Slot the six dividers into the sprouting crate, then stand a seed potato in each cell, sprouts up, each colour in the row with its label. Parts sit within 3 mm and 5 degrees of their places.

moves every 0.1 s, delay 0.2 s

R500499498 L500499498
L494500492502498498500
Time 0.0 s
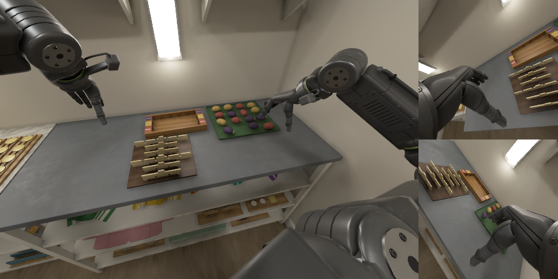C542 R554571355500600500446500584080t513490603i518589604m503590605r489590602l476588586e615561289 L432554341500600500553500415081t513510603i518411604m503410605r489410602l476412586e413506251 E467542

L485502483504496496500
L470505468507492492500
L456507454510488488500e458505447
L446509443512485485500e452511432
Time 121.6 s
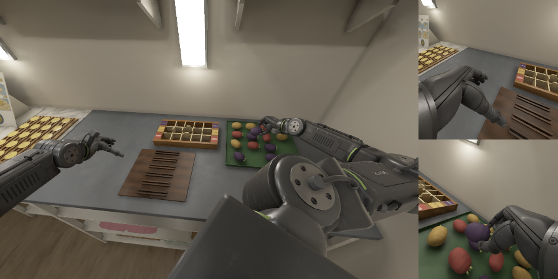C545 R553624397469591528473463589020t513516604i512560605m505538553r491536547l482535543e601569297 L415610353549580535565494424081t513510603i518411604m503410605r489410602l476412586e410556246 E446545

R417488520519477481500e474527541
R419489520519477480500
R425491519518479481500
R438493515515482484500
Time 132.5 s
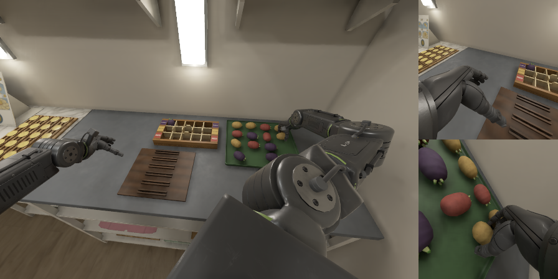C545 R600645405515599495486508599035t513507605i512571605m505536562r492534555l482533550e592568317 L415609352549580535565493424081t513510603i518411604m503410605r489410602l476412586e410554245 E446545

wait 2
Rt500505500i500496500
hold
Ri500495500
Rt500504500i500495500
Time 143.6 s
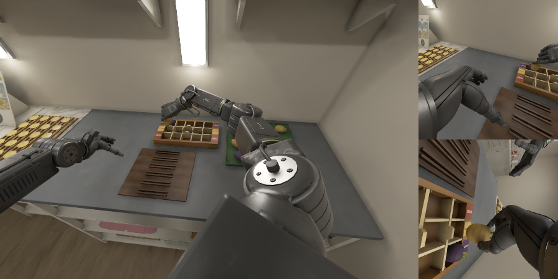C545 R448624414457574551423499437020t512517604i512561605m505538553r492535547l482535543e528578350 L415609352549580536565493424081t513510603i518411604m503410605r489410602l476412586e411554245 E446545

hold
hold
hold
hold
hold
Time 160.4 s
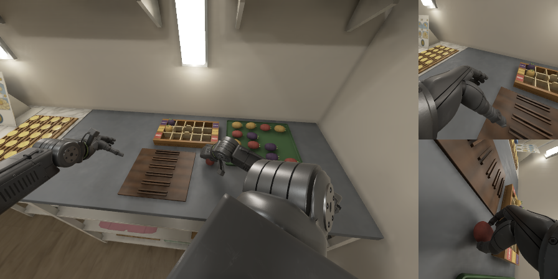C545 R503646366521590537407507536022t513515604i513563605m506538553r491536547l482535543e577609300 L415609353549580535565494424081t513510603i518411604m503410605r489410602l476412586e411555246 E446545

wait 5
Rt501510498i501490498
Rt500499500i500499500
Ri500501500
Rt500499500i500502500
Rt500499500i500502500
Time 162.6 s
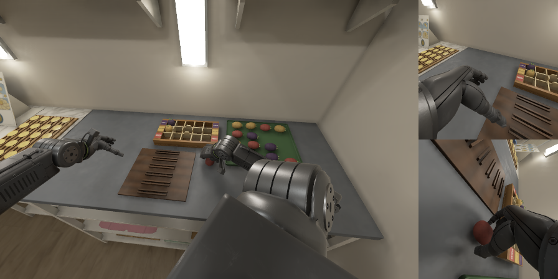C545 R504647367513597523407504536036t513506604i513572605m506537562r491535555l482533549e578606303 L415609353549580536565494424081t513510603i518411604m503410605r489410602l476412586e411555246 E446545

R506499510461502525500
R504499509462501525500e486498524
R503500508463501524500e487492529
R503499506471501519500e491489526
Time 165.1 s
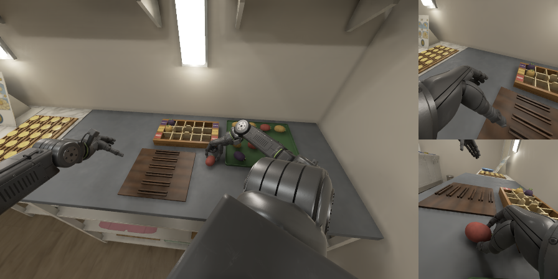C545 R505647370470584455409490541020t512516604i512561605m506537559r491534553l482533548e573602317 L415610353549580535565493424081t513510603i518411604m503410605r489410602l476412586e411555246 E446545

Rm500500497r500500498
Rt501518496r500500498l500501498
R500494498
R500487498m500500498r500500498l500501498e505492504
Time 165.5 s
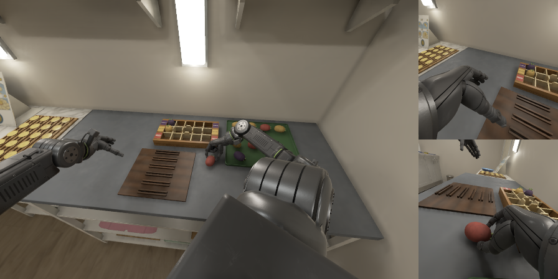C545 R505647370470584455409490541020t512516604i514561605m506537556r492533551l482534545e573602317 L415610353549580535565493424081t513510603i518411604m503410605r489410602l476412586e411555246 E446545

R499473500502500500500e512481508
R495458502505499499500e514475511
R483452506513496498500t502518496m500501498r500501498l500501499e509476515
R467457513525492497500t503519496e498481521
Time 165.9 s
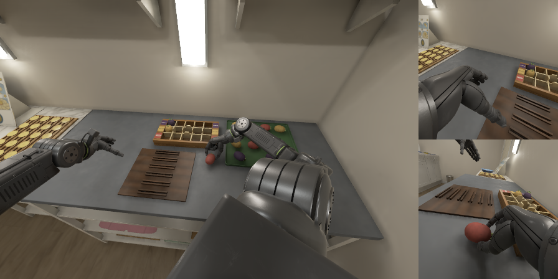C545 R504638370471586458409489540020t512516604i514561605m506537554r492533549l482535544e576597318 L415610352549580535565493424081t513510603i518411604m503410605r489410602l476412586e410555246 E446545

R453466518535489497500t503520495i502480494e489484526
R446474522541488496500r500501499
R444479523544487496500
R445481523545487497500
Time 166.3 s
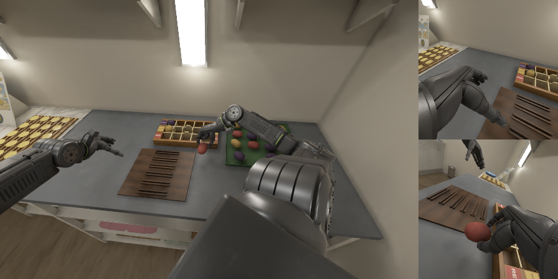C545 R491628377478597485405482525020t513516604i513560605m506538553r492535547l481536543e575591326 L415610353549580535565493424081t513510603i518411604m503410605r489410602l476412586e411555246 E446545

R445484523545487497500
R445486523545487497500
R445489523545487496500
R445491523545487496500
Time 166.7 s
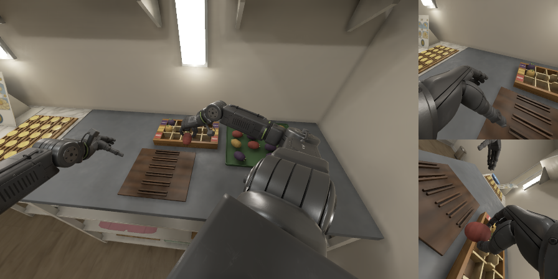C545 R473623387482593532402481500020t513516604i513561605m506538553r492535547l481536543e566588335 L415609352549580535565494424081t513510603i518411604m503410605r489410602l476412586e411554246 E446545

R445495523544487496500
R447500523543487497500
R455509519536489497500
R470519511525492498500
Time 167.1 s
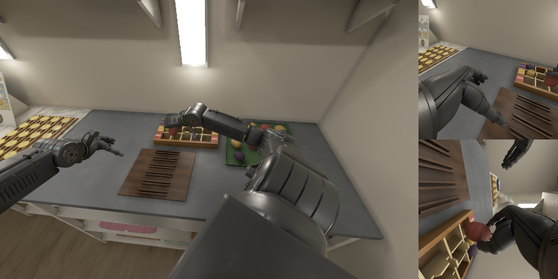C545 R455621397479568571403492478020t514516604i513561605m506538553r492535547l481536543e552594338 L415610352549580535565494424081t513510603i518411604m503410605r489410602l476412586e411554246 E446545

R483521504514496499500
R493515500507498500500
hold
hold
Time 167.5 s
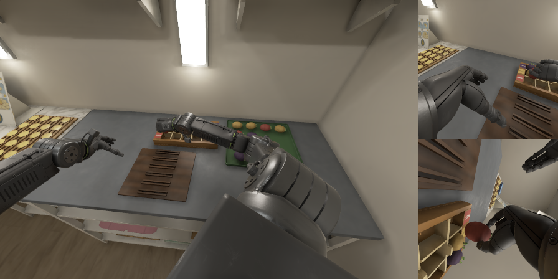C545 R447626401474551582404500470020t514516604i513561605m506538553r492535547l481536543e545599336 L415610352549580535565493424081t513510603i518411604m503410605r489410602l476412586e411554246 E446545

hold
hold
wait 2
R501508499500500501500
R501517500499501502500
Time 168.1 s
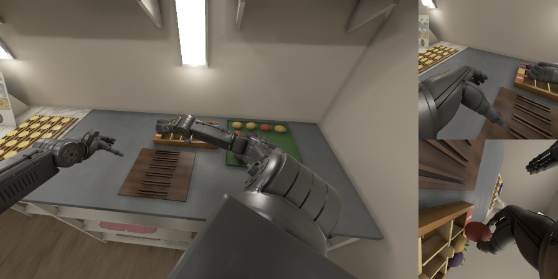C545 R446627401474550583405500470020t514516604i513561605m506538553r492535547l481536543e544600336 L415610352549580535565493424081t513510603i518411604m503410605r489410602l476412586e411554246 E446545

R501526500
R500528499
R500524498
R500517498
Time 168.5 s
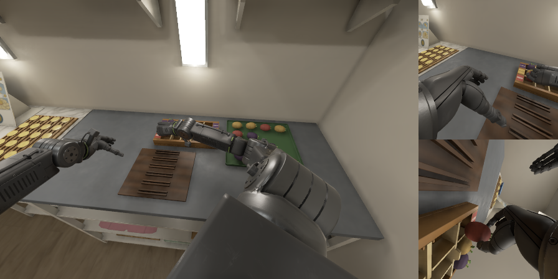C545 R447633402474551582404498471020t514516604i513561605m506538553r492535547l481536543e543602335 L415609352549580535565494424081t513510603i518411604m503410605r489410602l476412586e411554246 E446545

R501509498
hold
hold
hold
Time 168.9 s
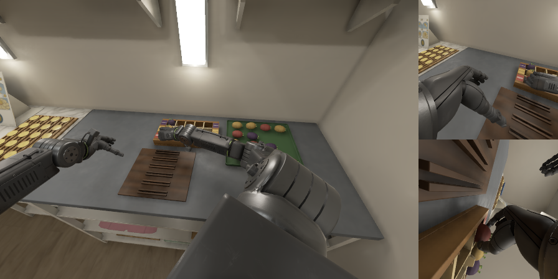C545 R447639402474551582404498471020t514516604i513561605m506538553r492535547l481536543e542603334 L415610352549580535565493424081t513510603i518411604m503410605r489410602l476412586e411554246 E446545

Rt500510498i501490498r500501500
Rt500499500i501500500r500500499
Ri500501500r500499500
Rt500499500i500501500r500499500
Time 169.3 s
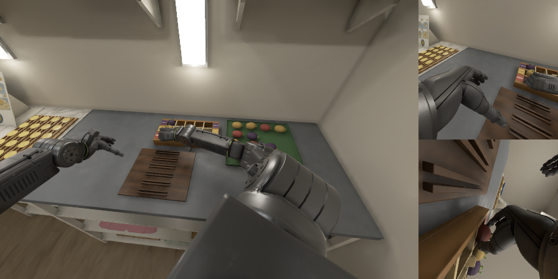C545 R447639402474551582404498471022t513515604i513562605m506538553r492535547l481536543e542603334 L415609353549580535565494424081t513510603i518411604m503410605r489410602l476412586e411554246 E446545

Rt500499500i500501500
Rt500498500i500502500
Rt500492500i500509500m500499503r500500503l500498502
Rt500493500m500500505r500499503l500499503
Rm500500505r500499506l501498504
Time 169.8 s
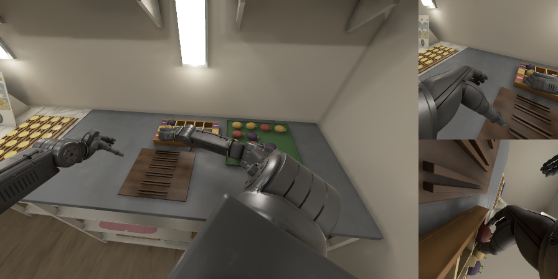C545 R447639402474551582404498471028t513511604i513566605m506537553r492534548l481535544e542603334 L415610353549580535565493424081t513510603i518411604m503410605r489410602l476412586e411554246 E446545

Ri499501500m500500505l500500503
R500492498m500499504l500500502
R500480498m500499504r500500502e501498501
R509469498497503503500t500501500r500500502l501499502e510498499
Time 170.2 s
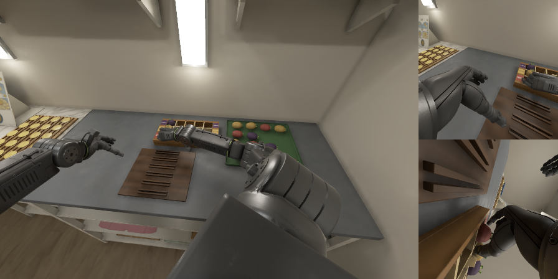C545 R447639402474551582404498471035t513507604i513571605m506537560r492533553l482534548e542603334 L415609353549580535565493424081t513510603i518411604m503410605r489410602l476412586e411554246 E446545

R526462499491509509500e522501493
R545465500483517515500
R561474501477523520500l500500501
R570483502474526523500
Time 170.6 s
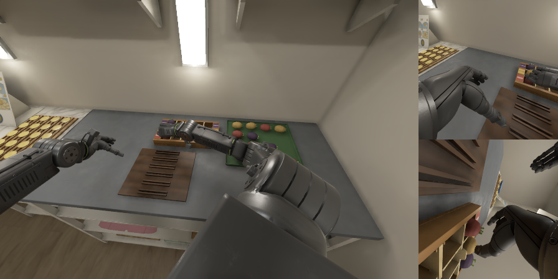C545 R451629401476554580403491477034t513507604i512571605m506536562r492533555l482533549e549603332 L415610352549579535565493424081t513510603i518411604m503410605r489410602l476412586e411554246 E446545

R574489503473528525500
R576492504473529525500e528518459
R577493504472529525500e522518459
R577495503472529524500
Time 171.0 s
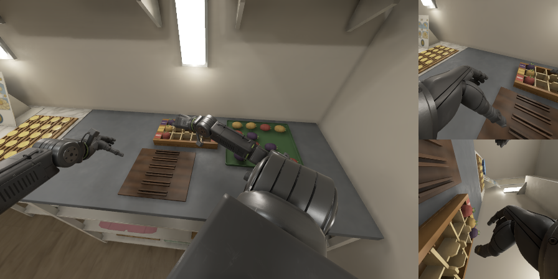C545 R477624402480573565410460518034t513507604i512571605m506536562r492533555l482533550e561608320 L415609353549580535565493424081t513510603i518411604m503410605r489410602l476412586e411555246 E446545

R578496503472529524500
R578498503472529524500
R578499503472529525500
R578501502472529525500
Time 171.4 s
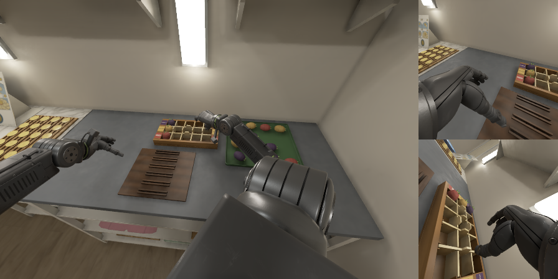C545 R503623403475585546436450559034t513507604i512571605m506536562r492533555l482533550e567612308 L415609353549579535565493424081t513510603i518411604m503410605r489410602l476412586e411555246 E446545

R578502502472529525500
R578504502471529525500
R578505502471529525500
R578506502471528525500
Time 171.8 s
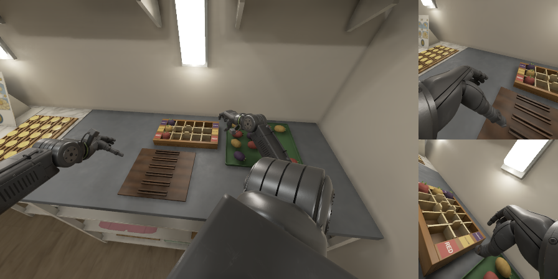C545 R528623403461588527475461589034t513507604i512571605m506536562r492533555l482533550e570613301 L415609353549580536565494424081t513510603i518411604m503410605r489410602l476412586e411555246 E446545

R578507501472528524500
R576509501472528524500
R573513501472528523500
R559520501477523520500
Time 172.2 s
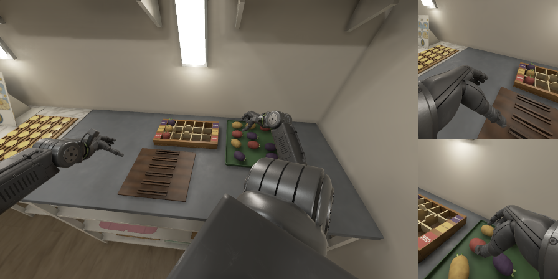C545 R554626404443581514512491599034t513507604i512571605m506536562r492533555l482533550e573611302 L415609353549580536565494424081t513510603i518411604m503410605r489410602l476412586e410555246 E446545

R537527500485516513500
R517526499492509506500
R505517499496504502500
hold
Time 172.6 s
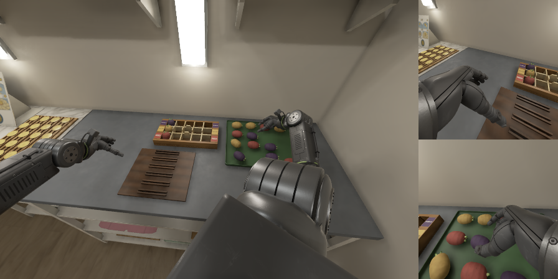C545 R568632404431572511531515594034t513507604i512571605m506536562r492533555l482533550e573609304 L415609353549580536565494424081t513510603i518411604m503410605r489410602l476412586e410555246 E446545

hold
hold
hold
hold
hold
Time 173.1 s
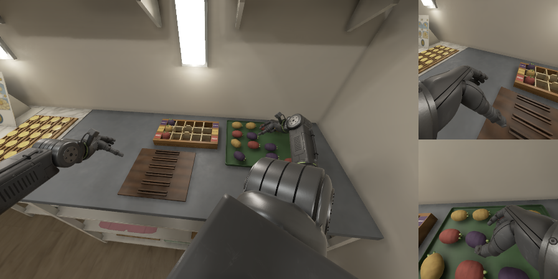C545 R569635404431571511533518593034t513507604i512571605m506536562r492533555l482533550e573609305 L415609353549580535565494424081t513510603i518411604m503410605r489410602l476412586e410555246 E446545

R498506499
R495514499
R492521500
R491523500
R492521500
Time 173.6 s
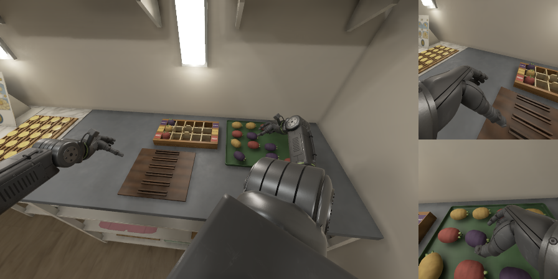C545 R567639404431571511533518593034t513507604i512571605m506536562r492533555l482533550e572610305 L415609353549580536565494424081t513510603i518411604m503410605r489410602l476412586e410555246 E446545

R493517499
R496510499
R498504499
hold
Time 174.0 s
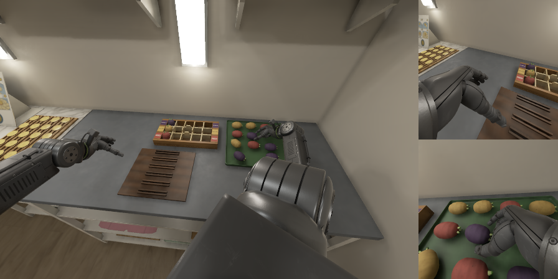C545 R565646405431571511533518593034t513507604i512571605m506536562r492533555l482533550e569612305 L415610353549580535565494424081t513510603i518411604m503410605r489410602l476412586e410555246 E446545

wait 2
Rt499503500i500498500
Rt499505500i500495500
hold
Rt500504500i500495500
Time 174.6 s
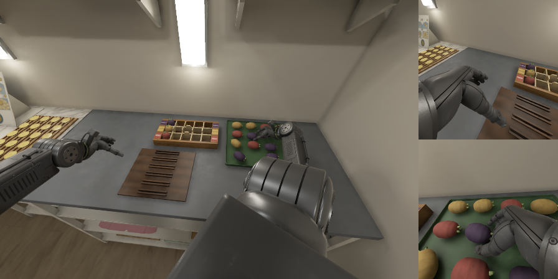C545 R565646405431571511533518593030t512510604i512569605m506536562r492533555l482533550e569612305 L415609353549580536565494424081t513510603i518411604m503410605r489410602l476412586e410555246 E446545

Rt500504500i500495500
Rt500504500i500495500
Rt500504500i500495500
Rt500504500i500494500
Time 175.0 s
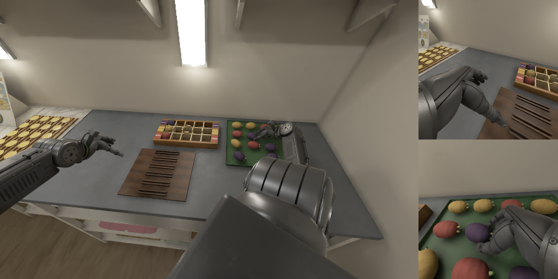C545 R565646405431571511533518593022t512514604i512563605m506536562r492533555l482533550e569612305 L415609353549580535565494424081t513510603i518411604m503410605r489410602l476412586e410555246 E446545

Rt500502500i500497500
Rt500507499i501493498m500500498r500501499l500500499
Rt501511498i502489497m500500497r500500497l501500498
Rt501512498
Rt501513498i501488498m500500497l501500498
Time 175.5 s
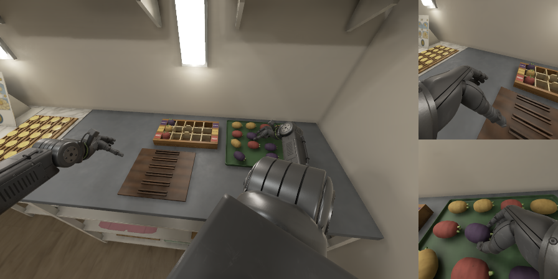C545 R565646405431571511533518593020t512516604i513560605m506536561r492534554l482533549e569612305 L415610353549580535565494424081t513510603i518411604m503410605r489410602l476412586e410555246 E446545

Rm500500497r500500498l500500498
Rt501513497i501487497r500500498l500500498
Rt501514497i502487497m500500497r500500498l500500498
R500498498r500500498l500500498
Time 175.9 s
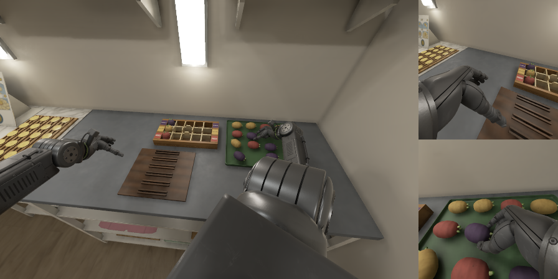C545 R565646405431571511533518593019t512517605i512560605m506536557r492533551l482533547e569612305 L415609353549580536565494424081t513510603i518411604m503410605r489410602l476412586e410555246 E446545

R500490498i502486497m500500497r500500498
R499479499501499500500t501514497r500501498l500501498
R493463501504496498500t501515497i502485496m500501498
R484452503508491495500
